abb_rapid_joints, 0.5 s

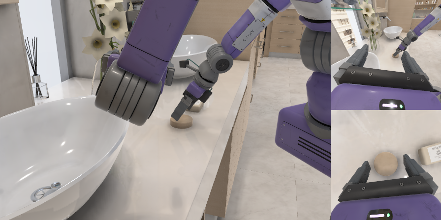R joints -38 78 -9 77 135 -8 39, 531 217 49, 41 32 -85, 62 -79 0, 94. L joints 96 21 8 112 64 95 14, 234 480 310, 90 -44 -7, -44 -87 -21, 94. Torso joints 236. Camera -338 708 465, 83 -41 -38, -44 -90 0
T_ROB_R: MoveAbsJ [-38.0,77.9,-8.6,76.6,135.2,-8.1,38.8], vmax, fine, tool0;
T_ROB_R: g_MoveTo 94.0;
T_ROB_L: MoveAbsJ [96.0,21.1,8.0,112.0,63.7,95.1,13.6], vmax, fine, tool0;
T_ROB_L: g_MoveTo 94.0;
Set_torso [236.3];

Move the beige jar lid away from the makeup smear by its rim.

T_ROB_R: MoveAbsJ [-37.7,78.9,-8.5,75.6,134.1,-7.9,39.8], vmax, fine, tool0;
T_ROB_L: MoveAbsJ [96.0,21.2,8.0,112.0,63.7,95.1,13.6], vmax, fine, tool0;
